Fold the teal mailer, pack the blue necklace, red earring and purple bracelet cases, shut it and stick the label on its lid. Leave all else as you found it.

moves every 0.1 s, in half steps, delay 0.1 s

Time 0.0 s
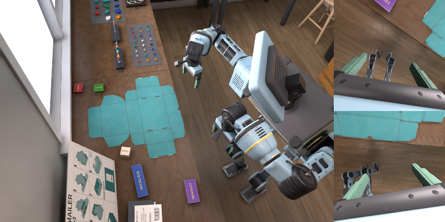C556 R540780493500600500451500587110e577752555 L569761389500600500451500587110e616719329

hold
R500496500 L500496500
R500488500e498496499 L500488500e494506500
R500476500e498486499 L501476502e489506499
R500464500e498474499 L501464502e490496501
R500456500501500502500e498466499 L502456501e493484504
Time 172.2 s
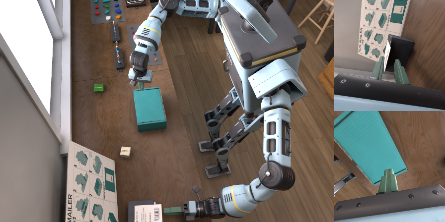C556 R475781474500600500401500510000e508696539 L504795321400506494506600501026e605731338

L474500498
L491500500
hold
L500500500500500500474
hold
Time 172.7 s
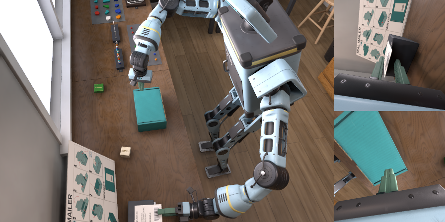C556 R475781474500600500401500510000e508696539 L499795321400507494507600501025e601733339

hold
hold
L504512500
L513506502
L526498502
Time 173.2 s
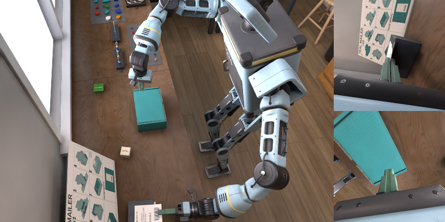C556 R475781475500600500401500510000e508697539 L499794321400505494505600500000e601733339

L540480504500500496500
L546462502
L537452503
L532454503
L520470501
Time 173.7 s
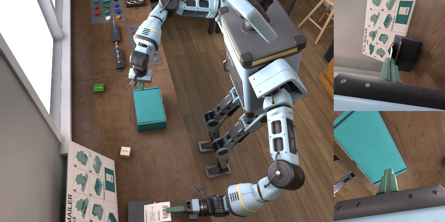C556 R475781474500600500401500510000e508696539 L509786321400507494507600500000e611725336

hold
hold
hold
L500500500
L500500509
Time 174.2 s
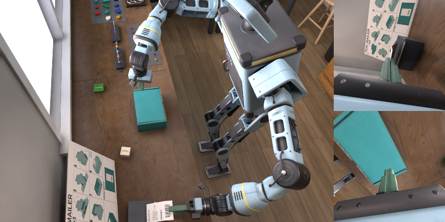C556 R475781474500600500401500510000e508696539 L510783321400507494507600500000e614721336

L497498547500498500500
L492498589501498498500
L488496610501498498500
L488496610499498497500
L488496610499498497500
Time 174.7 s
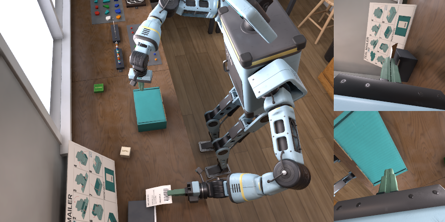C556 R475781474500600500401500510000e508696539 L509783340401508492508600501000e614721336

L488494610501498498500
L488496610
L488496610500498500500
L488496610499498497500e455538514
L488496610499498497500e449542517
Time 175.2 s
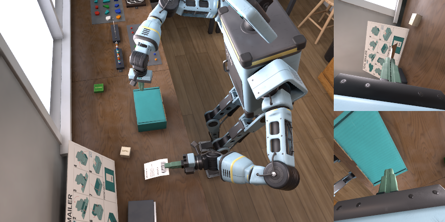C556 R475781474500600500401500510000e508696539 L506782370401511489510599502000e609729337

L488494610e446550524
L490496611501498498500e442556532
L488494610501498498500e438558539
L488496610501498498500e434562548
L488496610499498497500e432562556
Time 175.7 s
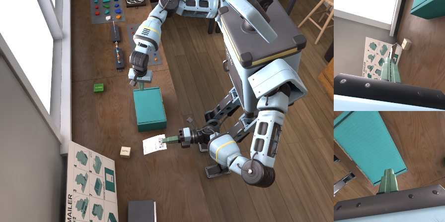C556 R475781474500600500401500510000e508696539 L503781400402513487513599502000e593742345

L488494610499498497500e434562566
L489494608501496498500e436560575
L489496608e437556583
L488496610501498498500e440550591
L488498610499498497500e446546596
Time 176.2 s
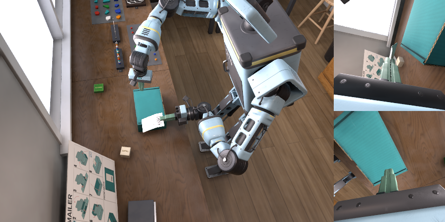C556 R475781474500600500401500510000e508696539 L499780430402516485515599503000e576758363

L488496610499498497500e452540601
L488502606501498498500e458532602
L484508595e465524594
L481516580e476518580
L487526554500500500500e490514556
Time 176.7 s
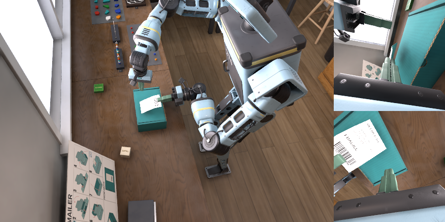C556 R475781474500600500401500510000e508696539 L496781458403517483517598503000e563768390

R499502493 L498536530e501512534
R501522458500498500500 L507544512
R501544425 L509542504
R502560428500498500500 L504526500
R500562451500498500500e510546440
